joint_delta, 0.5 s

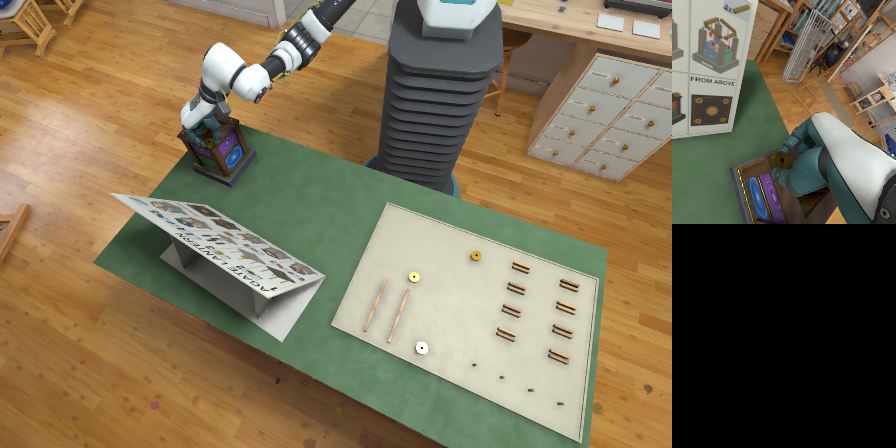R joints 27 43 87 9 -93 54, 477 -584 169, -1 -1 -100, 43 -90 1, 8, tips 13 30 124, 16 62 125, 7 45 63, -10 42 56, -22 42 51. Torso joints 352. Base. Camera 996 -111 823, -45 -13 -88, -20 98 -4

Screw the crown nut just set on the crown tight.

R513486488472485520492t506538481i507463480m500500500r500500500l501500500 B500500500
